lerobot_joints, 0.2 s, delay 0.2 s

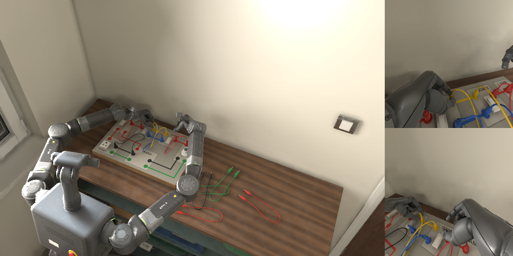R joints 107 26 -83 48 114 -55 20, 727 -97 990, -11 63 -77, 98 18 0, 12, tips 15 28 124, 16 66 126, 6 43 74, -10 40 66, -21 39 59. L joints 103 27 -92 61 98 -37 45, 739 64 912, 4 -64 -77, -100 -2 -4, 0, tips 17 -36 124, 16 -55 125, 7 -44 68, -10 -41 60, -22 -40 55. Torso joints 168. Base. Camera -383 -727 2364, 61 30 -74, 45 -89 2
{"right_j1.pos": 106.8, "right_j2.pos": 25.6, "right_j3.pos": -82.6, "right_j4.pos": 48.4, "right_j5.pos": 114.1, "right_j6.pos": -55.2, "right_j7.pos": 20.4, "right_grip.pos": 12, "right_thumb_x.pos": 14.7, "right_thumb_y.pos": 28.0, "right_thumb_z.pos": 124.0, "right_index_x.pos": 15.6, "right_index_y.pos": 65.9, "right_index_z.pos": 125.5, "right_middle_x.pos": 5.8, "right_middle_y.pos": 43.4, "right_middle_z.pos": 74.2, "right_ring_x.pos": -9.6, "right_ring_y.pos": 39.8, "right_ring_z.pos": 65.6, "right_little_x.pos": -21.5, "right_little_y.pos": 39.2, "right_little_z.pos": 59.3, "left_j1.pos": 102.7, "left_j2.pos": 26.6, "left_j3.pos": -91.7, "left_j4.pos": 60.8, "left_j5.pos": 97.6, "left_j6.pos": -36.7, "left_j7.pos": 45.5, "left_grip.pos": 0, "left_thumb_x.pos": 17.2, "left_thumb_y.pos": -35.5, "left_thumb_z.pos": 124.4, "left_index_x.pos": 16.4, "left_index_y.pos": -55.1, "left_index_z.pos": 125.2, "left_middle_x.pos": 6.8, "left_middle_y.pos": -44.4, "left_middle_z.pos": 67.8, "left_ring_x.pos": -9.6, "left_ring_y.pos": -41.2, "left_ring_z.pos": 60.2, "left_little_x.pos": -21.8, "left_little_y.pos": -40.3, "left_little_z.pos": 55.0, "t1.pos": 168.0, "forward.pos": 0.0, "left.pos": 0.0, "turn_left.pos": 0.0}

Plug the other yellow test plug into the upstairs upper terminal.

{"right_j1.pos": 106.9, "right_j2.pos": 25.5, "right_j3.pos": -82.5, "right_j4.pos": 48.1, "right_j5.pos": 114.2, "right_j6.pos": -55.4, "right_j7.pos": 20.3, "right_grip.pos": 12, "right_thumb_x.pos": 14.7, "right_thumb_y.pos": 27.3, "right_thumb_z.pos": 124.0, "right_index_x.pos": 14.8, "right_index_y.pos": 66.1, "right_index_z.pos": 124.8, "right_middle_x.pos": 5.7, "right_middle_y.pos": 43.7, "right_middle_z.pos": 74.3, "right_ring_x.pos": -9.6, "right_ring_y.pos": 39.8, "right_ring_z.pos": 65.6, "right_little_x.pos": -21.6, "right_little_y.pos": 39.3, "right_little_z.pos": 59.4, "left_j1.pos": 98.8, "left_j2.pos": 22.9, "left_j3.pos": -84.6, "left_j4.pos": 50.0, "left_j5.pos": 109.6, "left_j6.pos": -44.2, "left_j7.pos": 21.2, "left_grip.pos": 0, "left_thumb_x.pos": 14.9, "left_thumb_y.pos": -43.0, "left_thumb_z.pos": 122.2, "left_index_x.pos": 17.0, "left_index_y.pos": -48.7, "left_index_z.pos": 123.5, "left_middle_x.pos": 6.8, "left_middle_y.pos": -44.3, "left_middle_z.pos": 68.0, "left_ring_x.pos": -9.7, "left_ring_y.pos": -41.3, "left_ring_z.pos": 59.6, "left_little_x.pos": -21.5, "left_little_y.pos": -40.3, "left_little_z.pos": 54.6, "t1.pos": 167.4, "forward.pos": 0.0, "left.pos": 0.0, "turn_left.pos": 0.0}
